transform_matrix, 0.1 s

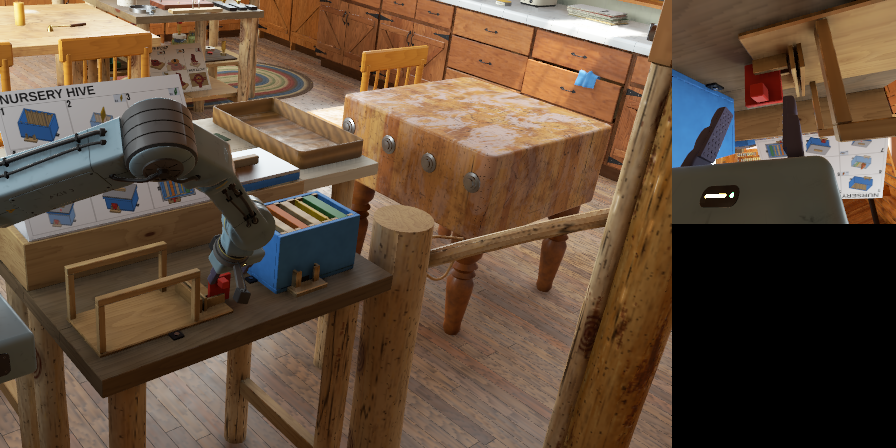R 556 -63 88, 0 52 -85, -100 0 0, 63. Base. Camera -177 -1152 852, 63 65 -43, 75 -65 10
matrix: -0.002 -1.000 0.002 0.556 -0.853 0.003 0.522 -0.063 -0.522 0.000 -0.853 0.088; gripper: 0.063
base: 0.000 0.000 0.000

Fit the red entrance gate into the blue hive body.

matrix: -0.003 -1.000 0.002 0.558 -0.853 0.004 0.521 -0.051 -0.521 0.000 -0.853 0.072
